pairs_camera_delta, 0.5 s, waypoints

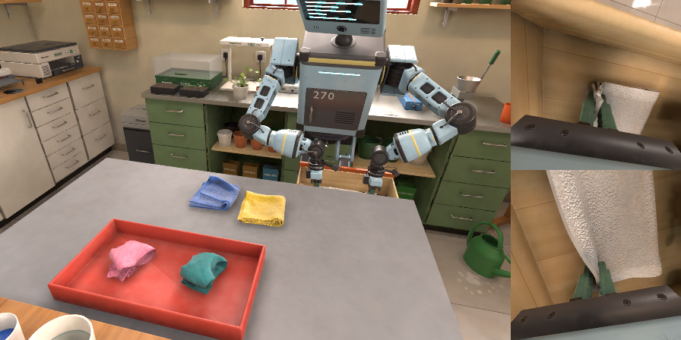R 277 104 1411, 8 92 38, -23 39 -89, 13. L 502 129 1374, -4 91 42, -22 40 -89, 8. Base. Camera 1476, 2 -86 -50

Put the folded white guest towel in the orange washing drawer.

R: position x=+0 y=-4 z=-2 rotation rx=+0.1 ry=+0.0 rz=+0.0 grip=+22 | L: position x=+1 y=-4 z=-2 rotation rx=-0.4 ry=-0.1 rz=+0.0 grip=+24
